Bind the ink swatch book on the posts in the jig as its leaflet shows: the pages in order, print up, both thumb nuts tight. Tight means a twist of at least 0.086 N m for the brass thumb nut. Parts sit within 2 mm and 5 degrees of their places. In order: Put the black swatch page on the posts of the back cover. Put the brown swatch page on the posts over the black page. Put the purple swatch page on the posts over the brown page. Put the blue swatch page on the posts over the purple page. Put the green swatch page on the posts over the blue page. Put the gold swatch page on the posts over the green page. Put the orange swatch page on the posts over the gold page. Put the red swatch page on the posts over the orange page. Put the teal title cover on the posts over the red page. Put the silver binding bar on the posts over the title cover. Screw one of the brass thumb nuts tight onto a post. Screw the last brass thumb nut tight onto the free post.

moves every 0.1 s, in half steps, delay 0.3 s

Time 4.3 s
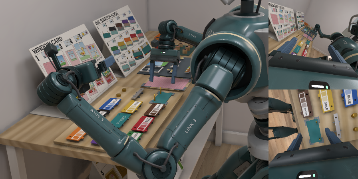C523 R520649620485591461407501537080e592630667 L468592509530508595591467474110e507637452

R487494490500500500485
R470488480
R450492464
R434496451499498502500
R422498444
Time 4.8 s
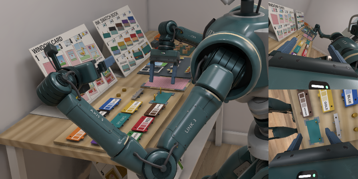C523 R519649619485591461407500537080e591631667 L468592509530508595591467474110e507637452

R415498439
R412500437e408508446
R411500436499500502500
R411500436498500503500
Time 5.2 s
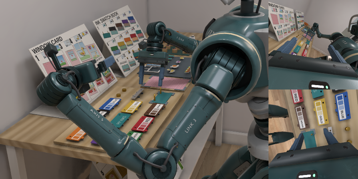C523 R506647610485590460407501537065e573634661 L468592509530508595591467474110e507637452

R412500437
R412500437
R412500437
R412502437
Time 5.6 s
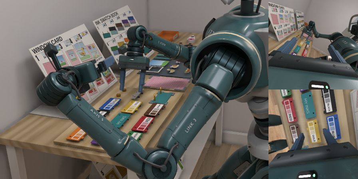C523 R487647596485590459407501536065e554634649 L468592509530508595591467474110e507637452

R417508441498500503500
R431520452
R449532465e474496452
R471534482e490508470
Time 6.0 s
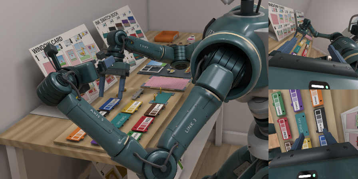C523 R468648583485590459407501536065e539628636 L468592509530508595591467474110e507637452

R489530494
R499518502
hold
hold
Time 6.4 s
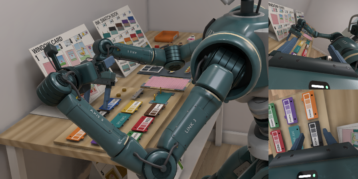C523 R457653575484589458407500536065e532626626 L468592509530508595591467474110e507637452

R500500500
R500502500
R499510502
R498520506
R498526506
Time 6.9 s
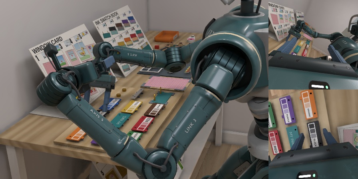C523 R457655575483589458407500536065e533627626 L468592509530508595591467474110e507637452

R499526504
R499522502
R499516502500500500476
hold
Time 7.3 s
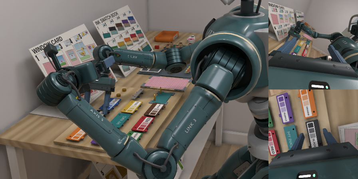C523 R457659575483589458407500536065e533628626 L468592509530508595591467474110e507637452

R502502501
hold
hold
hold
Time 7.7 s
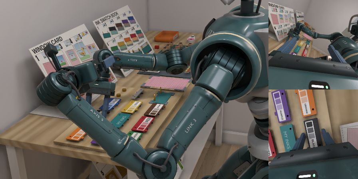C523 R457662576483589458407500536052e534629625 L468592509530508595591467474110e507637452

R500482500
R502460501500500500504
R508440506
R517434513
